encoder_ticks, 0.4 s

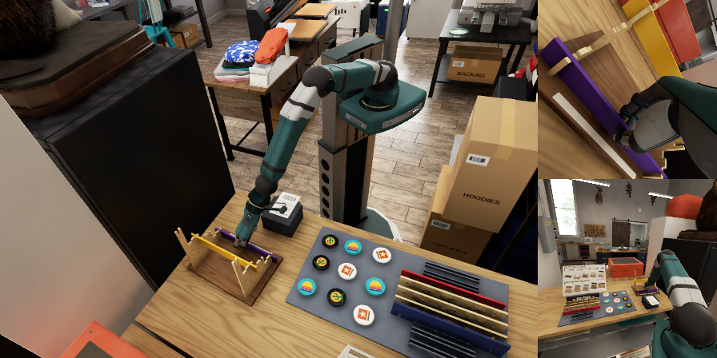R joints 82 64 78 -5 -23, 156 -697 926, -21 -18 -96, 44 -90 7, 8, tips 15 36 124, 24 58 125, 6 59 125. Torso joints 782. Base. Camera 831 -872 1845, -67 31 -68, 52 84 -13
2983,2780,2932,1986,1786,8,15,36,124,24,58,125,6,59,125,782,0,0,2048

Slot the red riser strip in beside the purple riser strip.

2983,2750,2947,2001,1786,11,15,33,124,24,60,125,6,59,125,782,0,0,2048
